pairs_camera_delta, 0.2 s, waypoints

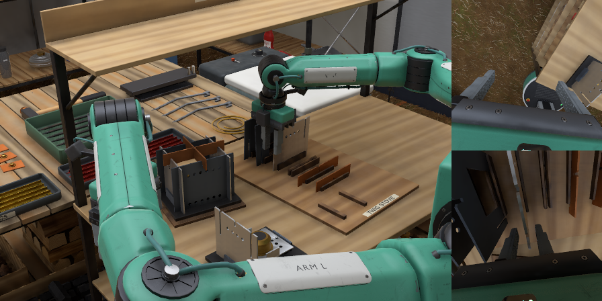R 121 -9 1574, 2 88 47, 67 34 -66, 30. L -159 142 1008, 3 88 47, 58 -40 71, 110. Base. Camera 820, -2 -88 -47

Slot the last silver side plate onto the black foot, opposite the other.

R: position x=+28 y=-8 z=+24 rotation rx=-0.1 ry=+0.0 rz=+0.0 | L: position x=+0 y=+0 z=+0 | base forward=+0 left=+0 turn_left=+0.0
